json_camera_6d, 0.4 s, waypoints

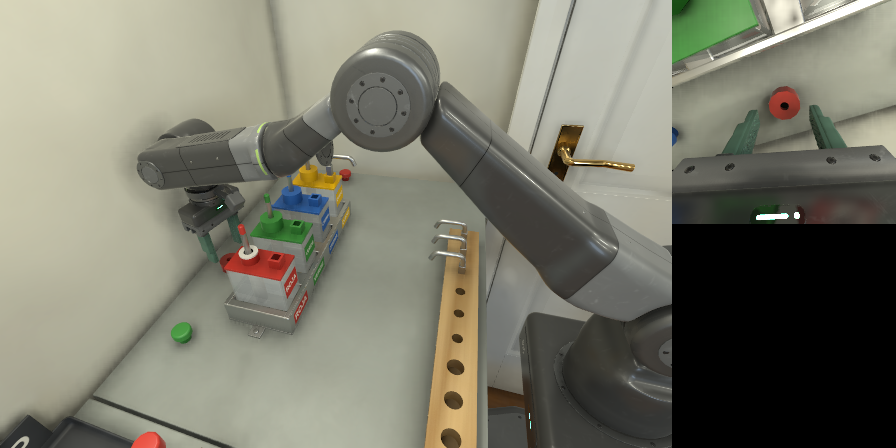R -229 47 721, 6 79 61, -54 54 -65, 58. Base. Camera 516, -7 -79 -61
{"arm": {"position": [-0.229, 0.047, 0.721], "rotation": [0.839, 0.286, -0.462, -0.540, 0.538, -0.647], "gripper": 0.058}, "base": [0.000, 0.000, 0.000]}

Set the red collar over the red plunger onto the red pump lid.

{"arm": {"position": [-0.226, 0.080, 0.745], "rotation": [0.851, 0.271, -0.450, -0.520, 0.552, -0.652], "gripper": 0.058}, "base": [0.000, 0.000, 0.000]}
